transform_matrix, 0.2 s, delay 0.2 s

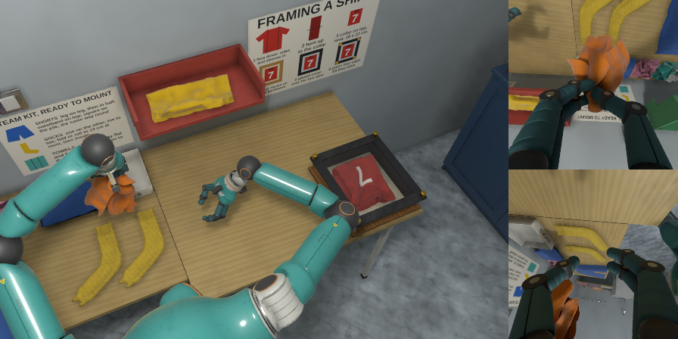R 443 -202 226, 13 59 -80, -98 -2 -18, 39, tips 0 -29 146, 12 27 146, -12 28 146. L 511 29 468, 42 0 -91, 0 100 0, 0, tips 0 4 142, 12 -6 144, -12 -6 144. Base. Camera -312 -21 1491, 53 -25 -81, -41 -91 1
right matrix: 0.117 -0.984 0.134 0.443 -0.808 -0.016 0.588 -0.202 -0.577 -0.178 -0.797 0.226; gripper: 0.039; thumb: 0.000 -0.029 0.146; index: 0.012 0.027 0.146; middle: -0.012 0.028 0.146
left matrix: -0.907 0.000 0.420 0.511 0.000 1.000 -0.001 0.029 -0.420 -0.001 -0.907 0.468; gripper: 0.000; thumb: 0.000 0.004 0.142; index: 0.012 -0.006 0.144; middle: -0.012 -0.006 0.144
base: 0.000 0.000 0.000

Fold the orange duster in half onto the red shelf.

right matrix: 0.117 -0.984 0.134 0.442 -0.807 -0.016 0.590 -0.204 -0.579 -0.177 -0.796 0.225; thumb: 0.000 -0.028 0.146; middle: -0.012 0.027 0.146
left matrix: -0.907 0.000 0.421 0.511 0.001 1.000 0.001 0.026 -0.421 0.001 -0.907 0.468; thumb: 0.000 -0.012 0.132; index: 0.012 0.008 0.138; middle: -0.012 0.008 0.138
base: 0.000 -0.042 0.000
